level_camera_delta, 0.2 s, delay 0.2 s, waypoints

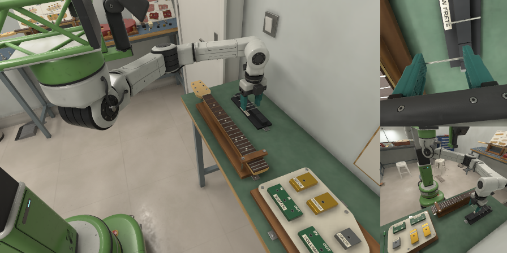R 205 570 725, 0 100 1, 94 -1 33, 56. Base. Camera 662, -6 68 73, 100 9 0

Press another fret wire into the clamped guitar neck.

R408485475499499500488 B499500500
